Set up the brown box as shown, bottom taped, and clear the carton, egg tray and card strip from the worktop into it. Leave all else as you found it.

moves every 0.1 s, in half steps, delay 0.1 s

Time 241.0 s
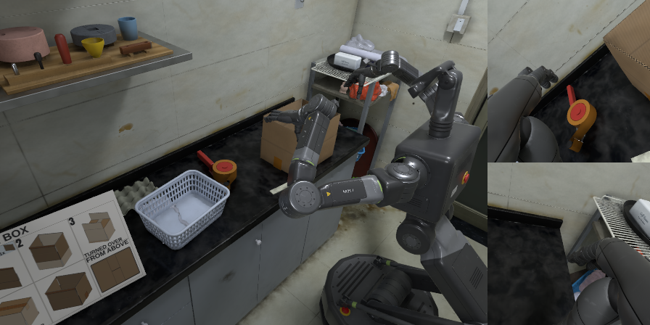C537 R632658610474596503473490596096t515488623i521601626m504607625r488607622l472604602e719653597 L544657507485598515562521424096t515536606i521371607m504369608r488369605l469375583e543654416

B507529524
B509538531
B511546538
B512553544
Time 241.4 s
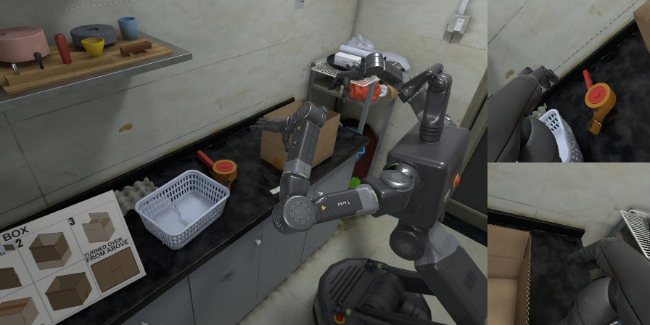C537 R603658596474596500463490593096t515488623i521601626m504607625r488607622l472604602e691653592 L526657485484598513569521430096t516536606i521371607m504369608r488369605l469375583e534654394

B513558549
B514562551
B514564553
B514566554
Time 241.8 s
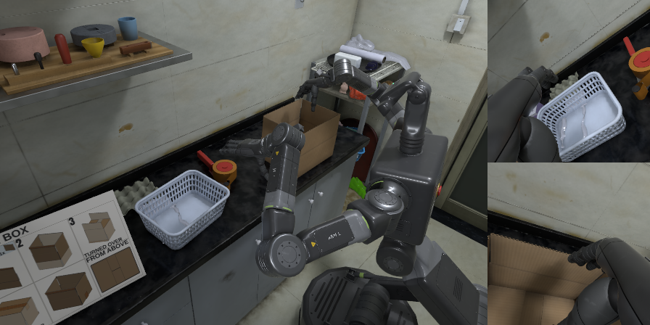C537 R561658569474597496449490586096t515488623i521601626m504607625r488607622l472604602e649653578 L501658447482598510579521442096t516536606i521371607m504369608r488369605l469375583e524654358

B514564553
B513563551
B512558548
B512552543
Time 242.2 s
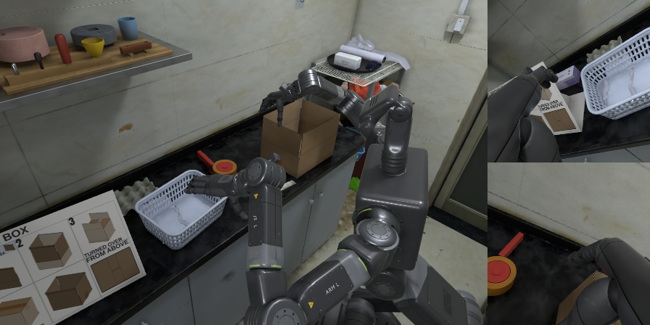C537 R523658534475597492437490577096t515488623i521601626m504607625r488607622l472604602e609653558 L483658404481598508587521455096t516536606i521371607m504369608r488369605l469375583e520654321

B511546538
B508537531
B507529525
B505519516
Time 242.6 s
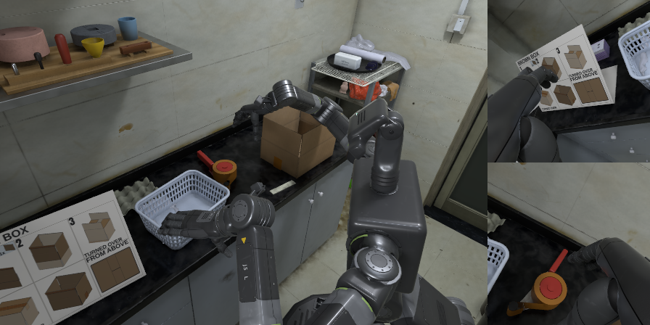C537 R504658511476597490430490571096t515488623i521601626m504607625r488607622l472604602e589653544 L476658378480598506591521463096t516536606i521371607m504369608r488369605l469375583e520654301

B502509507
B503504502
B509508500
B517516499
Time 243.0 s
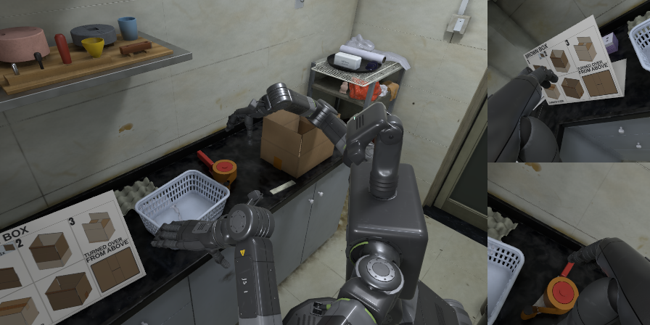C537 R500658506476596489428490569096t515488623i521601626m504607625r488607622l472604602e582653539 L475657373479598505591521465096t516536606i521371607m504369608r488369605l469375583e520654294

B525525499
B531532500
B537537500
B541540500
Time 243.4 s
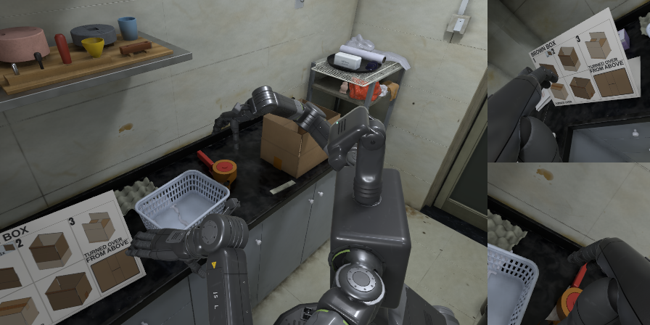C537 R482658496476597490428490569096t515488623i521601626m504607625r488607622l472604602e564653529 L457658363480598506591521465096t516536606i521371607m504369608r488369605l469375583e503655284

B545544500
B546545500
B546546500
B545545500
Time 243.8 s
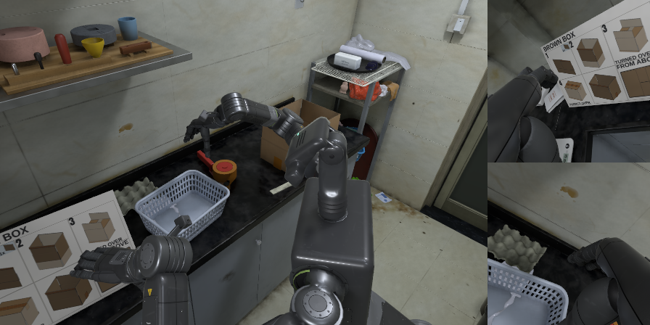C537 R460658485476597489429490569096t515488623i521601626m504607625r488607622l472604602e546653519 L435658351480598505591521465096t516536606i521371607m504369608r488369605l469375583e484654274

B542542500
B538538500
B533533500
B527527500
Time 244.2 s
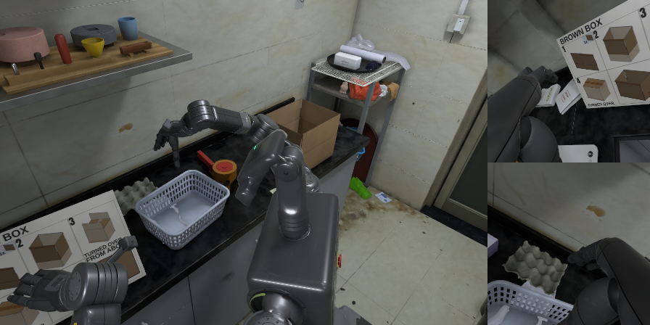C537 R436658471476597490429490569096t515488623i521601626m504607625r488607622l472604602e518653504 L411658337480598506591521465096t516536606i521371607m504369608r488369605l469375583e457654259

B520519500
B512512500
hold
hold
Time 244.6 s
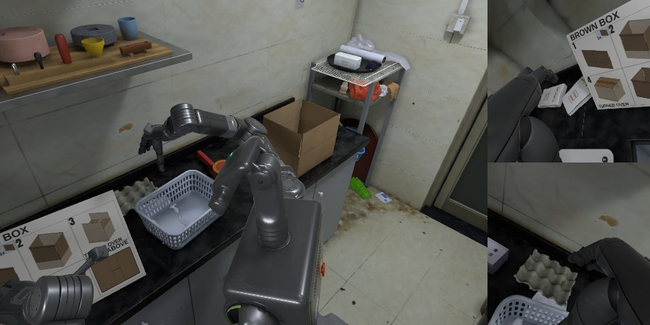C537 R428658467476597490428490569096t515488623i521601626m504607625r488607622l472604602e511653500 L404658333480598506591521465096t516536606i521371607m504369608r488369605l469375583e449654255

hold
hold
hold
hold
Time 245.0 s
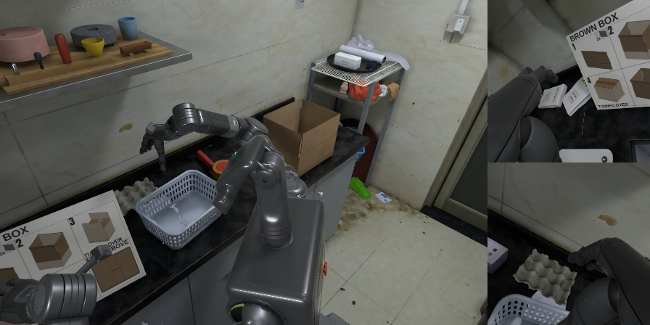C537 R429658467476597489429490569096t515488623i521601626m504607625r488607622l472604602e511653500 L404658334480598505591521465096t516536606i521371607m504369608r488369605l469375583e450654255

hold
hold
hold
hold
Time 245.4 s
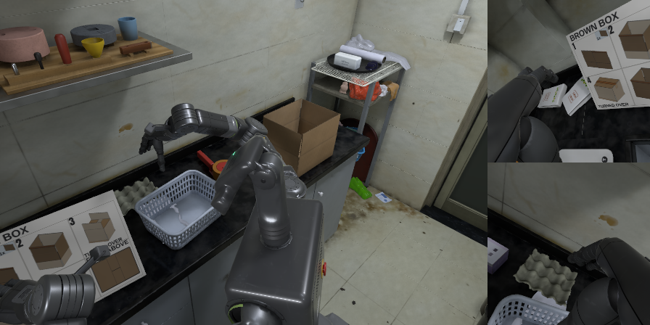C537 R429658467476597489429490569096t515488623i521601626m504607625r488607622l472604602e511653500 L404657334480598505591521465096t516536606i521371607m504369608r488369605l469375583e450654255

R496502501
R465524508497500497500
R432548517492502494500
R415560522491502492500
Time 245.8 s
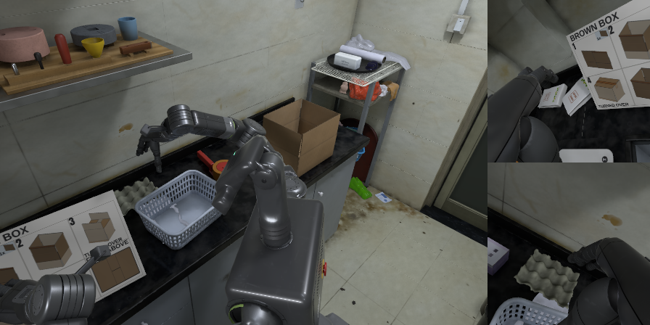C537 R422663469479597487429494570096t515488623i521601626m504607625r488607622l472604602e507655498 L404657334480598505591521465096t516536606i521371607m504369608r488369605l469375583e450654255

R411560524491502492500
R414558521492502494500
R416558518492502494500e449514473
R417558509492502494500
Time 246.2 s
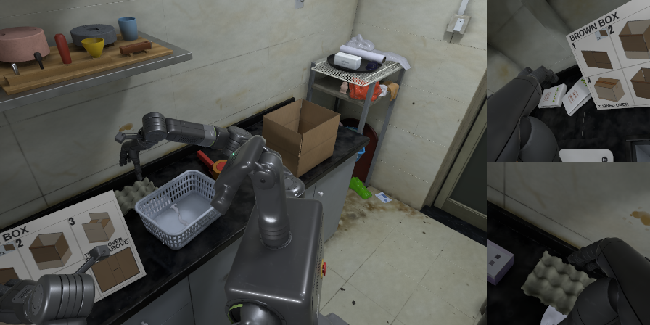C537 R405675473484597481429502570096t515488623i521601626m504607625r488607622l472604602e499659495 L404658334480598505591521465096t516536606i521371607m504369608r488369605l469375583e450654255

R416558499493502496500
R418558484494500495500
R421558471494500495500
R425558463494502495500
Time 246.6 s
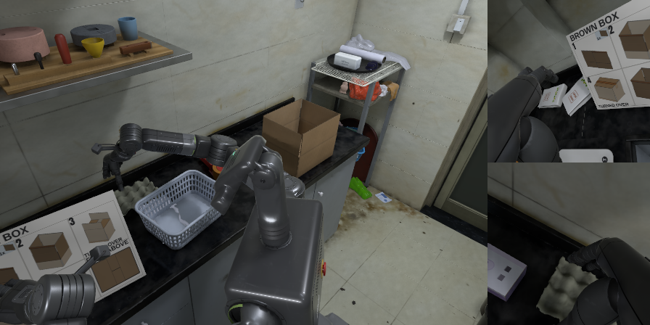C537 R385690470490596475430511570096t515488623i521601626m504607625r488607622l472604602e482663483 L404658334480598505591521465096t516536606i521371607m504369608r488369605l469375583e450654255

R427556463495502497500
R434552467498500499500
R441552469
R448550471
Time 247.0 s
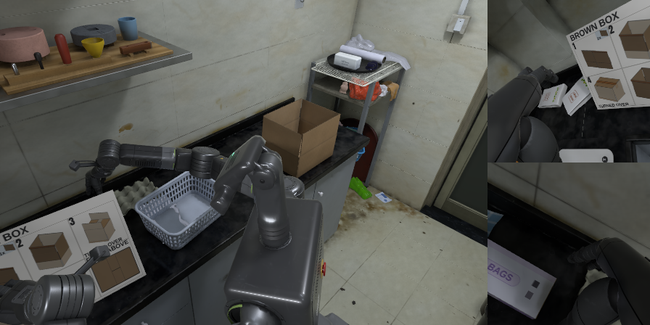C537 R372701463493596473430515570096t515488623i521601626m504607625r488607622l472604602e472665472 L404658333480598505591521465096t516536606i521371607m504369608r488369605l469375583e450654255

R455546473
R473526485
hold
hold
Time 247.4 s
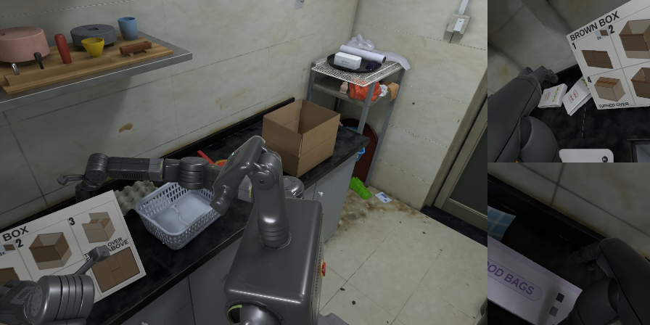C537 R364709459493596473430514570096t515488623i521601626m504607625r488607622l472604602e464666460 L404658333480598506591521465096t516536606i521371607m504369608r488369605l469375583e450654255

hold
hold
hold
R500498500498500501500
R500498500
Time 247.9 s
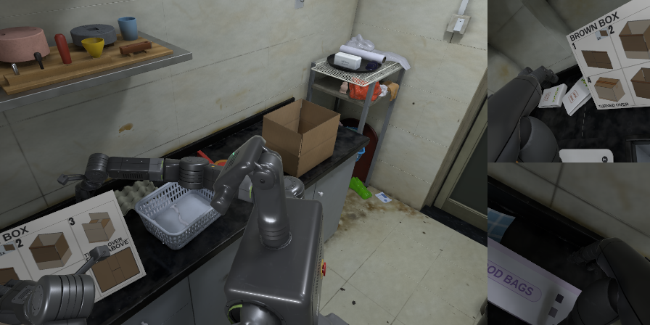C537 R364709459492596473430514570096t515488623i521601626m504607625r488607622l472604602e464666460 L404658333480598506591521465096t516536606i521371607m504369608r488369605l469375583e450654255

hold
hold
R501516496i500504499m500499500r500499500
R499536490t500501500i500503499r500498500l500499500
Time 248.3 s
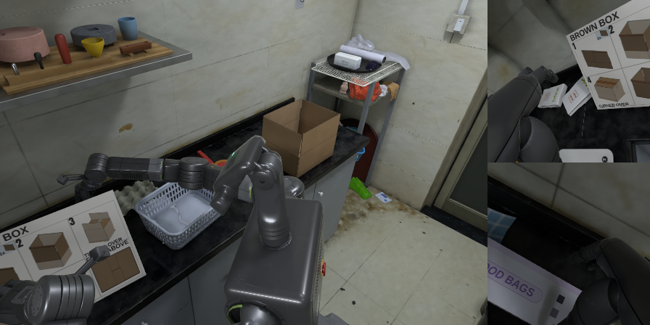C537 R363709459492596472430514570096t515488623i521601626m504607625r488607622l472604602e464666460 L404658333480598506591521465096t516536606i521371607m504369608r488369605l469375583e450654255

R499546488m500498500
R499544488t500502501i500501500m500498500r500498500l500499501
R499542488i500501500l501498501
R501540487t500501500
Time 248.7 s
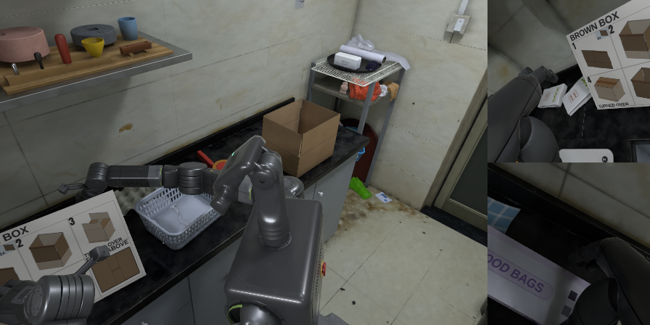C537 R362719456492596472430514570096t515490623i521603625m504605625r488605622l472603603e463672457 L404658333480598506591521465096t516536606i521371607m504369608r488369605l469375583e450654255

R502524491l500501500
hold
R502498501
Rt500506501i500499500m500497500r500498500
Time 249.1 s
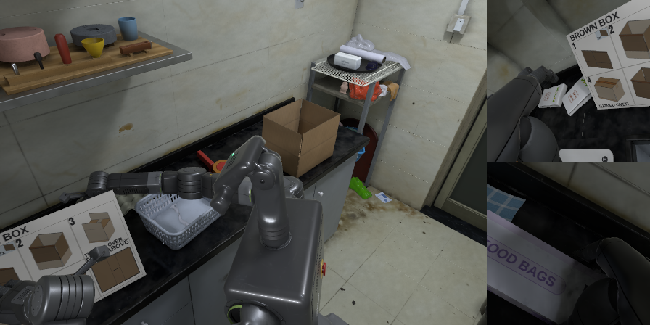C537 R362724454492596473430514570096t515491623i521602625m504604625r488604622l472603603e463673456 L404658333480598506591521465096t516536606i521371607m504369608r488369605l469375583e450654255

Rt500509501i500497500m500495500r500495500l500498501
Ri500498500m500495500
Rt500506500m500495500r500495500
Rt499500500i500506498m500495500r500495500
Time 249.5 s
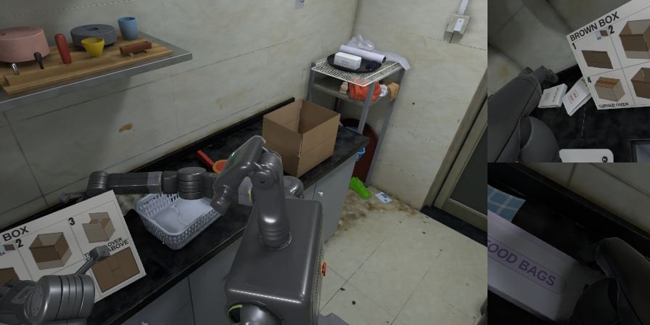C537 R362724454492596473430514570083t515499624i521596627m504598625r488599622l472601604e463673456 L404658333480598506591521465096t516536606i521371607m504369608r488369605l469375583e450654255

Ri501508498m500495500r500495500
Rm500495500r500495500l500503498
Rm500495500r500495500
Rm500495500r500495500
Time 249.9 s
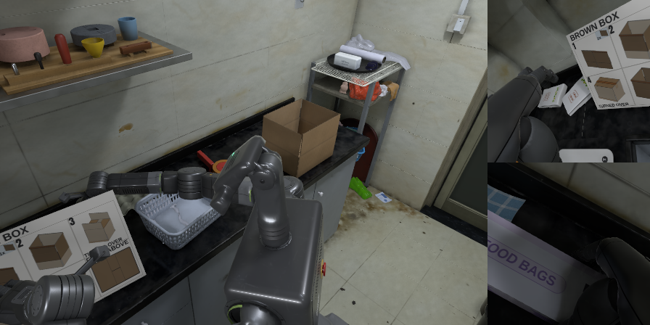C537 R362723454492596473430514570085t515498624i521603625m504592625r488592622l472603602e463673456 L404658333480598506591521465096t516536606i521371607m504369608r488369605l469375583e450654255

Rm500495500r500495500l500501500
Rm500495500r500495500
Rt501506501i499497501m500499500r500503500
Rt501520501i499491503m500497500
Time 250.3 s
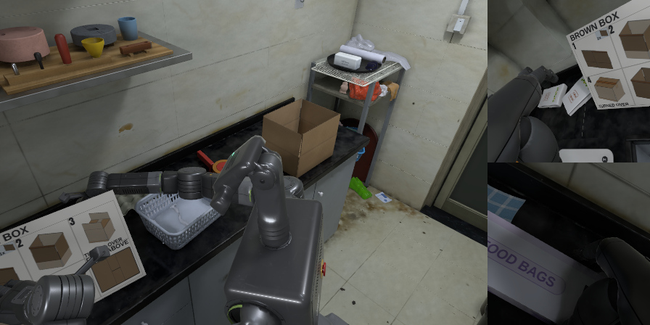C537 R362723454492596473430514570083t515498624i521603625m504589625r488588622l472604602e463673456 L404658333480598506591521465096t516536606i521371607m504369608r488369605l469375583e450654255

Rt501532499i499485503m500494499l500499501
R505498503t501530498i500486503m500489499e498492501
Rt500526497i500487502m500482498r500498500e498492501
Rt500526497i500487501m500481498r500495500
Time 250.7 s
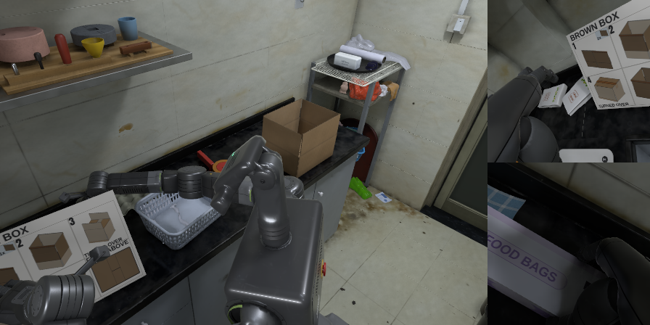C537 R362723455492596473430514570070t516508625i521595627m504592625r488592622l472603603e463673456 L404657333480598506591521465096t516536606i521371607m504369608r488369605l469375583e450654255

Rt500526497r500497500
Rt500527497i500490501r500496500
R504492501
R507478504
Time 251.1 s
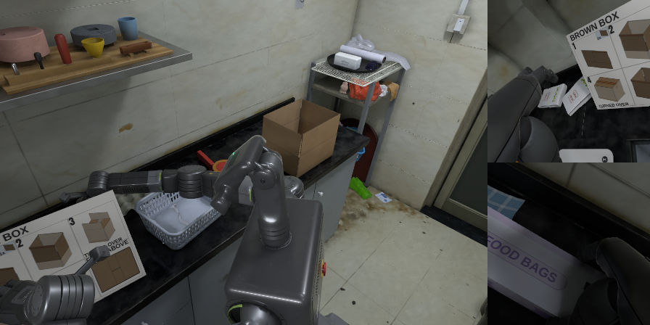C537 R362723455492596473430514570069t516508625i521592627m504591626r488590622l472603603e463672456 L404658333480598506591521465096t516536606i521371607m504369608r488369605l469375583e450654255

R509464508
R513456511
R520454517t499527497r500496500
R526452526
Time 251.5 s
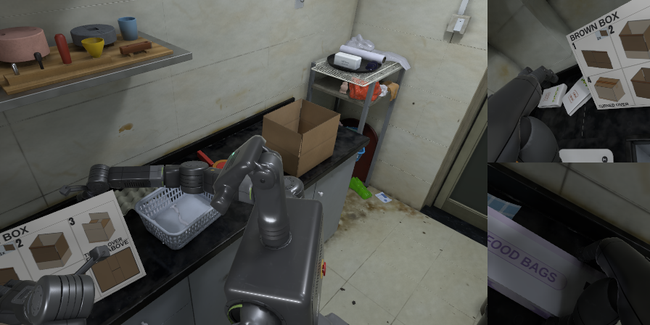C537 R364716456492596473430514570069t516508625i521593627m503590626r488590622l472603603e465670460 L404658333480598506591521465096t516536606i521371607m504369608r488369605l469375583e450654255

R534450532
R538448537
R540446538t498527497
R540444538
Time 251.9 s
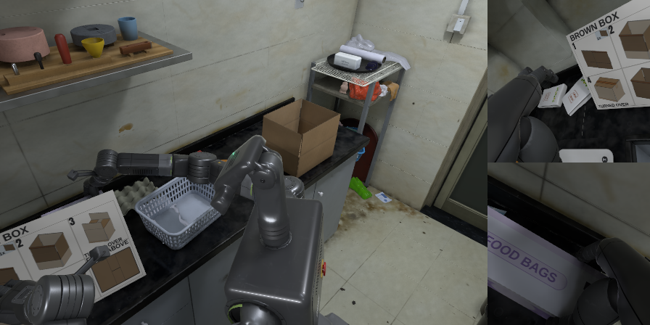C537 R372704464491596473430514570069t515508625i521592628m503590626r487590622l472603603e472667471 L404658334480598506591521465096t516536606i521371607m504369608r488369605l469375583e450654255

R532456530
R517478516
hold
hold
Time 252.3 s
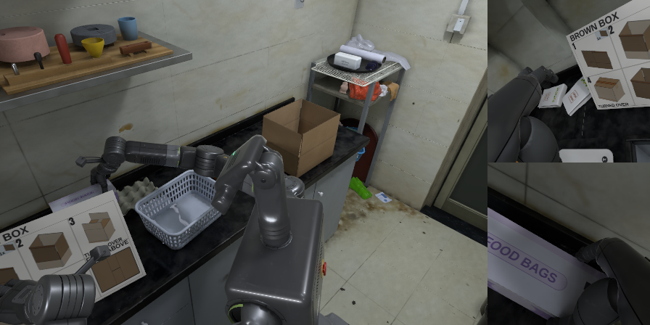C537 R376699469492596473430514570069t515508625i521592628m503591626r487590622l472603603e475665476 L404657334480598506591521465096t516536606i521371607m504369608r488369605l469375583e450654255

hold
hold
R535474521502496501500e528490532
R567450543506492505500e559486562
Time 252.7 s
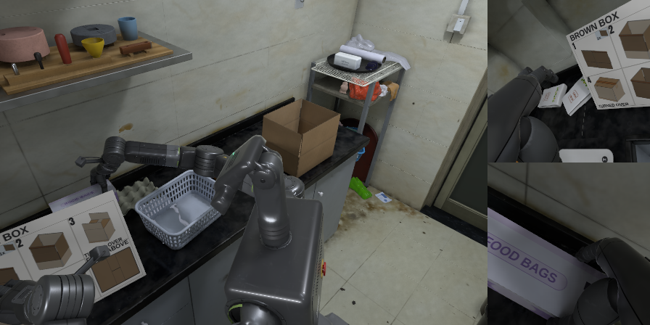C537 R378697470492596473429514569069t515508625i521592628m503591626r487590622l472603603e477665478 L404658333480598506591521465096t516536606i521371607m504369608r488369605l469375583e450654255

R581436556506492507500
R580438554506492507500
R580440552506490505500
R579440550507490504500t498527496m502482497r501495500
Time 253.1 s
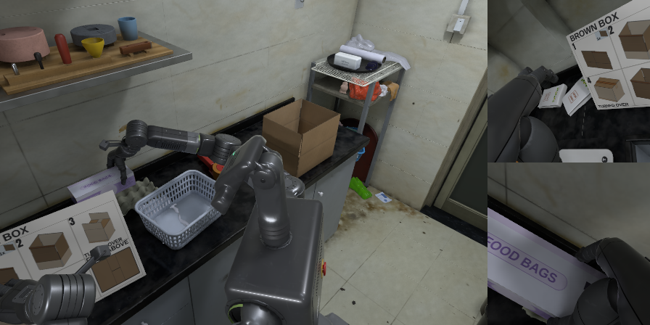C537 R395685482489597477425506565069t515508625i521592628m503591626r487590622l472603603e493662491 L404657334480598506591521465096t516536606i521371607m504369608r488369605l469375583e450654255

R578438546506490507500
R578436540504488507500
R579436523503484510500
R580434504501478512500e581484527
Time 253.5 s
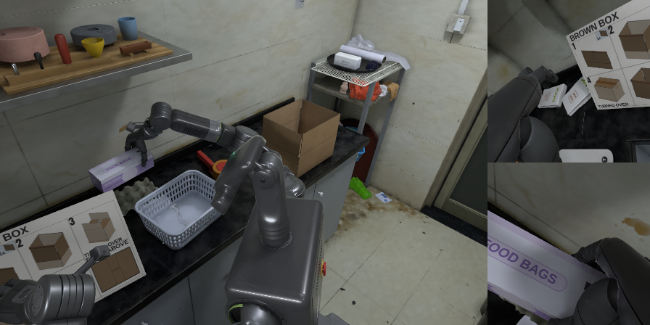C537 R409673490486597480420500560069t513507625i521592628m505590625r488590621l472603603e505660498 L404657334480598506591521465096t516536606i521371607m504369608r488369605l469375583e450654255

R580432489501474516500
R579428479499472519500
R580428473497472518500
R573434473497474518500
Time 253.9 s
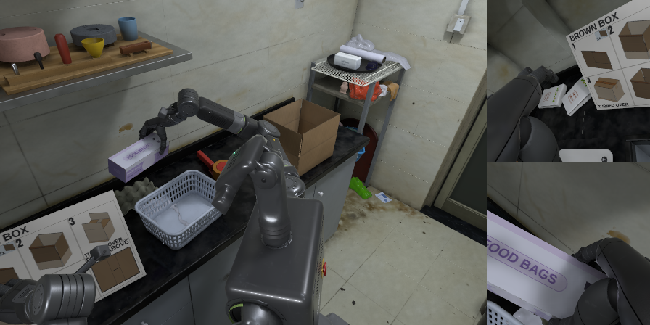C537 R428657486476594476410488541069t513507624i521591628m505590625r488590621l472603603e527657503 L404657334480598506591521465096t516536606i521371607m504369608r488369605l469375583e450654255

R547458482499482511500t501528497i499492501m500483498
R517484493
hold
hold
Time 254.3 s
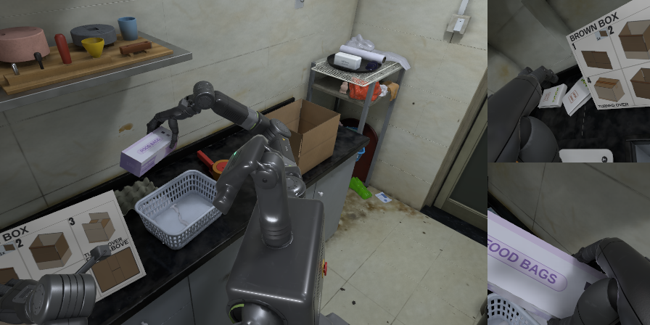C537 R434652484474593474407483534069t514507625i521592628m504590625r488590621l472603603e532656504 L404658334480598505591521465096t516536606i521371607m504369608r488369605l469375583e450654255

R501498498
hold
B499498496
B496493486
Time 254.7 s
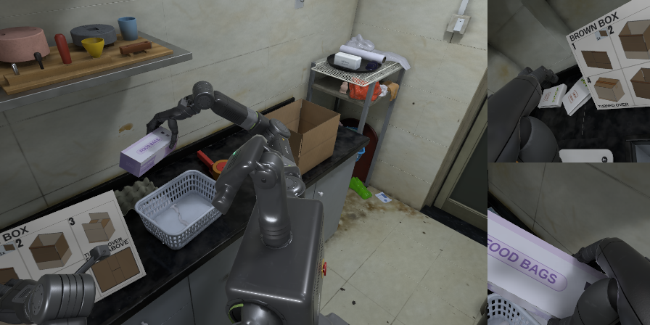C537 R434652484474593474407484534069t514507625i521592628m504590625r488590621l472603603e532656504 L404657334480598505591521465096t516536606i521371607m504369608r488369605l469375583e450654255

B491486471
B486479456
B482474444
Rt502528497r499496500 B479470435
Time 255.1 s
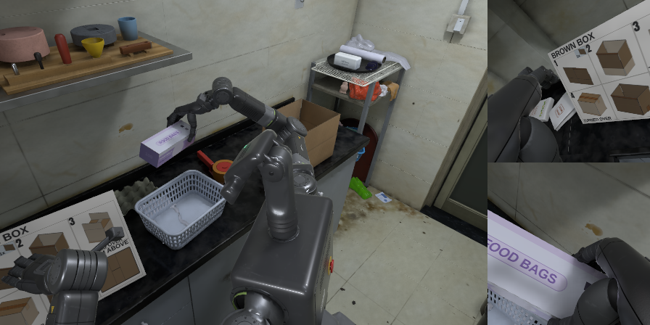C537 R458652502471593478413484546069t514507625i521592628m504590625r488590621l472603603e558656509 L409658357481598508586521454096t516536606i521371607m504369608r488369605l469375583e444654273

B477469432
B477468431
B478470435
B481473440
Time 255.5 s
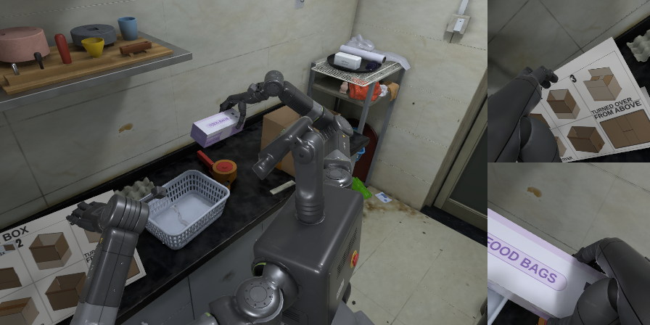C537 R497651523467593483423484561069t515507625i520592628m504590625r487589621l472603603e591656512 L423657390482598511576521439096t516536606i521371607m504369608r488369605l469375583e441654296

B484478451
B489484465
B493490479
B499495490
